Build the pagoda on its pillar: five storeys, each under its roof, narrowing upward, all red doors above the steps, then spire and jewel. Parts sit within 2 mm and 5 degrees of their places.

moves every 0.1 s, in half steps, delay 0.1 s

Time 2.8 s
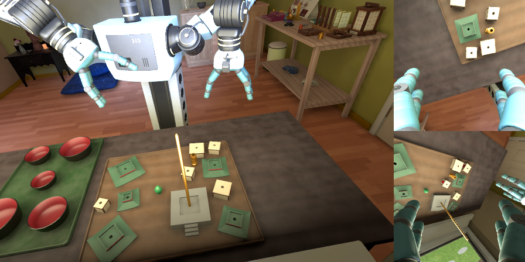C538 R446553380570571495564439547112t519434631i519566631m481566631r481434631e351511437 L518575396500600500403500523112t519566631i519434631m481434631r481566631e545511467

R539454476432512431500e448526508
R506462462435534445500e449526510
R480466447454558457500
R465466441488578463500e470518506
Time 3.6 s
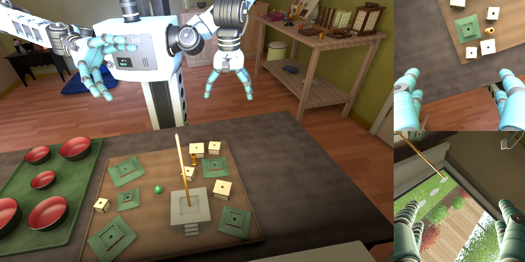C538 R447539365571523433554422530112t519434631i519566631m481566631r481434631e342516439 L518575396500600500403500523112t519566631i519434631m481434631r481566631e545511467

R452474473554562510500e536482490
R450450474540546535500e549474491
R453442488537524553500e558470494
R451464509547504561500e560472495
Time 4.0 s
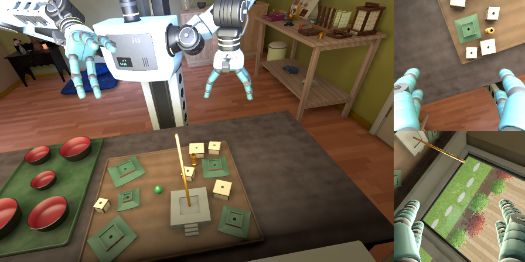C538 R438535359542550424563424485112t519434631i519566631m481566631r481434631e349512438 L518575396500600500403500523112t519566631i519434631m481434631r481566631e545511467

R440508528559488563500e554480493
R422550541570480563500e547488490
R409574548576478559500e538496489 L497498503
R409576553575476550500e535500488
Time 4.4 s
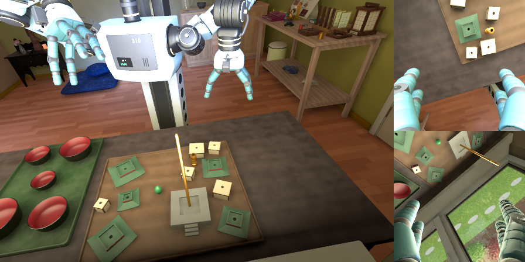C538 R427539364520584450587461469112t519434631i519566631m481566631r481434631e357510436 L519575396500600500403500523112t519566631i519434631m481434631r481566631e545511467

R418562552569476539500e530504488
R432544549558478529500e525504490
R447526542546482520500e521504491
R464514531534488513500e517502494
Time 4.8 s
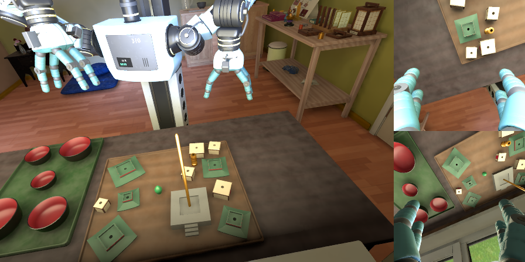C538 R413550373504599488596493473112t519434631i519566631m481566631r481434631e360510435 L518575396500600500403500523112t519566631i519434631m481434631r481566631e545511467

R479506520521494506500
hold
hold
hold
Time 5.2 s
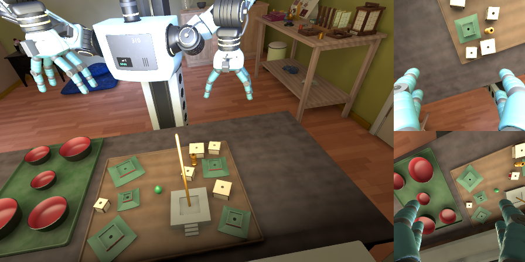C538 R410551376500600501597500477112t519434631i519566631m481566631r481434631e361510434 L518575396500600500403500523112t519566631i519434631m481434631r481566631e545511467

hold
hold
R497498503
R496498505
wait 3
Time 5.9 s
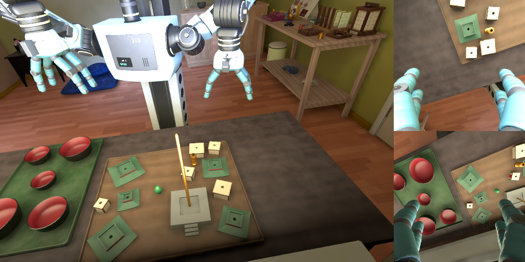C538 R409551377500600501597500477112t519434631i519566631m481566631r481434631e361510434 L518575396500600500403500523112t519566631i519434631m481434631r481566631e545511467

hold
B501505507
B502516520
B502530537
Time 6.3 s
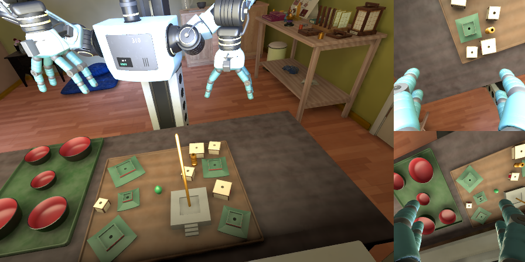C538 R413551375501600500598499479112t519434631i519566631m481566631r481434631e365510432 L522575397500600500402500520112t519566631i519434631m481434631r481566631e548511469

R511500500499498502500 B503541552
B503550563
B504554568
B503554568
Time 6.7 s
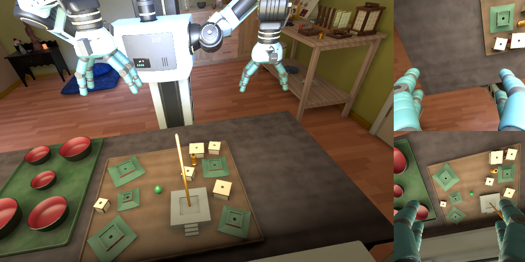C538 R454551368500600500600500497112t519434631i519566631m481566631r481434631e395510415 L557576408500600500400500503112t519566631i519434631m481434631r481566631e569511483

B503550563
B503542554
B502532540
B501519524
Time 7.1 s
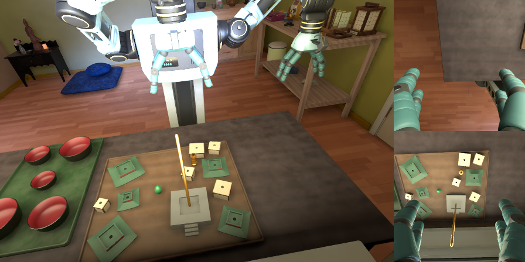C538 R492551368499600500599501513112t519434631i519566631m481566631r481434631e425510405 L588576424499600500401499487112t519566631i519434631m481434631r481566631e587511500

hold
hold
hold
hold
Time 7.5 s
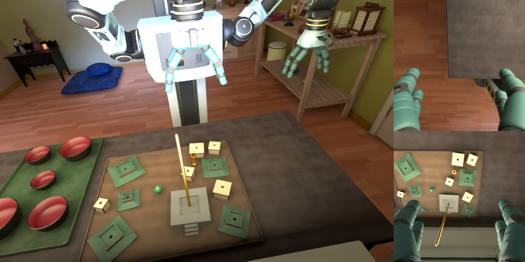C538 R493551368500600500599500515112t519434631i519566631m481566631r481434631e428510404 L588575425500600500401500486112t519566631i519434631m481434631r481566631e588511502

hold
hold
hold
hold
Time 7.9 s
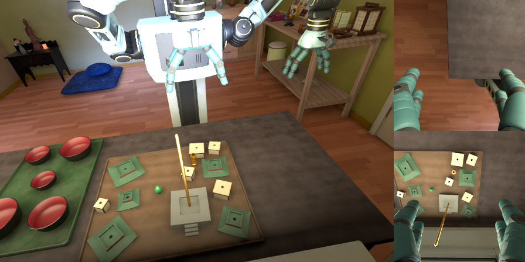C538 R495551368500600500599500515112t519434631i519566631m481566631r481434631e429510404 L590575426500600500401500485112t519566631i519434631m481434631r481566631e588511502

hold
hold
hold
R497508506497494500500t500509500i500491500m500491500r500509500 L497500500500506500500t500490500i500510500m500510500r500490500
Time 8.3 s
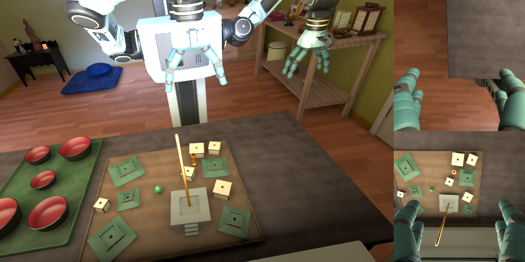C538 R495551368500600500599500515112t519434631i519566631m481566631r481434631e429510404 L589575426500600500401500485112t519566631i519434631m481434631r481566631e588511502

R495518509494488497500t500512500i500488500m500488500r500512500 L496500496503512500500t500488500i500512500m500512500r500488500
R492532515491480498500t500511500i500489500m500489500r500511500 L494502492503522500500t500489500i500511500m500511500r500489500
R491542519487474496500t500511499i500489499m500489499r500511499 L492504488506532500500t500489500i500511500m500511500r500489500
R491554524486466495500t500511500i500489500m500489500r500511500 L491506483506540500500t500489500i500511500m500511500r500489500
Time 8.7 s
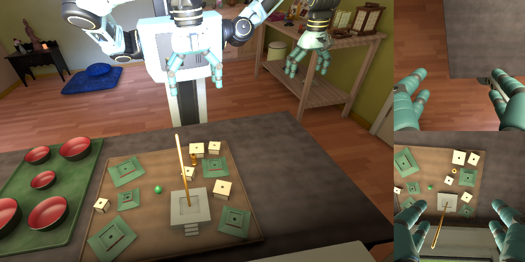C538 R494556370501600495597500524089t519448631i519553631m481553631r481447631e424511404 L589576424500600502400500497089t519552631i519447631m481447631r481553631e590512499

R490560526484460494500t500511500i500489500m500489500r500511500e449506497 L489506482507544498500t500490500i500511500m500511500r500489500
R487564529483458492500t500503500i500496500m500496500r500504500 L491506481507546498500t500498500i500505500m500505500r500495500
R487564529483458492500t500511500i500484500m500484500r500516500 L491506481507546498500t500489499i500518499m500518499r500482499
R487566532483458489500t500503500i500496500m500496500r500504500 L489506479507546498500t500498500i500503500m500503500r500497500
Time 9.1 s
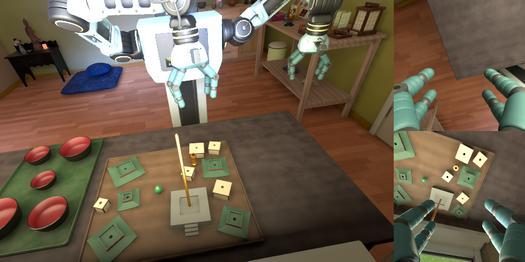C538 R493567374507599486588500547069t519458631i519543631m481543631r481457631e415512403 L587577421502600507403500524069t519543631i519458631m481458632r481542632e594515493

R489566530484458488500t500503500i500496500m500496500r500504500 L489506479506546497500t500488499i500517498m500517498r500483498
R486566530484458488500t500498500i500502500m500502500r500498500 L488506478506546497500t500503500i500495500m500495500r500505500
R486566530487458488500e452526497 L488508478506546497500
R484566529488458486500 L488508478506546497500
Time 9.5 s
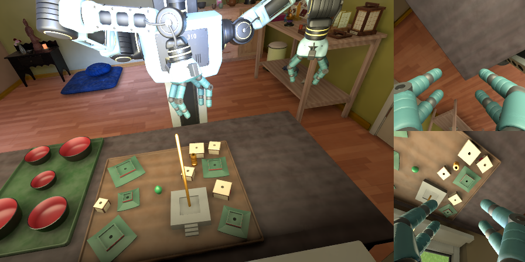C538 R491578379519596479574500568063t519460631i519539632m481539632r481461632e406516402 L586579417505599510413500550060t519539631i519463631m481463631r481537631e597517486

R484568529488458486500 L489506476504546496500e503496462
R484568529489458485500 L488506478505548494500
R483566531488458484500 L486506477505548494500
R483566531491458483500 L486508477505546494500
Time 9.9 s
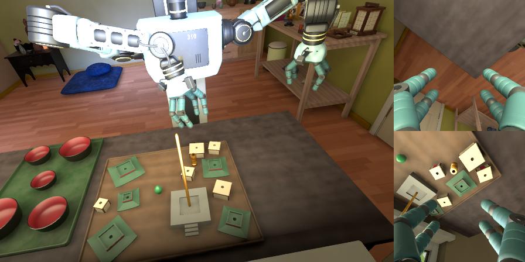C538 R489590383532592479554500584064t519460631i519540632m481540632r481460632e397523402 L584580413511599511431500572067t519542631i519459631m481459631r481541631e598516480

R483566531492458482500 L486506477504546496500
R483568531492458482500e452554505 L486506477503546494500
R482568529493458480500e454552509 L486506477503546494500
R482568529493458480500 L483506477503546494500
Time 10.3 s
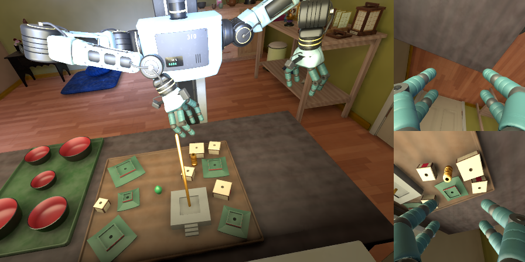C538 R487602389547587485531500595064t519460631i519540632m481540632r481460632e388532402 L582581408518598510453500588067t519542631i519458631m481458631r481541631e597515475

R481566526496460480500 L483506477501546493500
R483562525496462483500 L485506478501544493500
R484554521498468485500 L488506481501538493500
R488542516498474487500 L491504486501530496500
